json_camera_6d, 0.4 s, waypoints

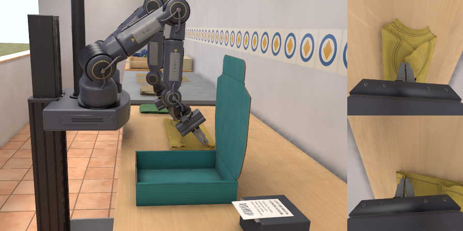R 122 101 1350, 59 76 27, -80 60 6, 3. L 9 12 1638, 44 86 27, 89 -45 -1, 2. Base. Camera 458, 3 -97 -25
{"right": {"position": [0.122, 0.101, 1.350], "rotation": [0.118, 0.247, -0.962, -0.800, 0.597, 0.055], "gripper": 0.003}, "left": {"position": [0.009, 0.012, 1.638], "rotation": [-0.114, -0.250, 0.961, 0.893, -0.450, -0.011], "gripper": 0.002}, "base": [0.000, 0.000, 0.000]}

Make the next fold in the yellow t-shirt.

{"right": {"position": [0.120, 0.102, 1.351], "rotation": [0.118, 0.247, -0.962, -0.800, 0.598, 0.056], "gripper": 0.000}, "left": {"position": [0.000, 0.014, 1.638], "rotation": [-0.114, -0.250, 0.961, 0.892, -0.451, -0.011], "gripper": 0.000}, "base": [0.000, 0.000, 0.000]}
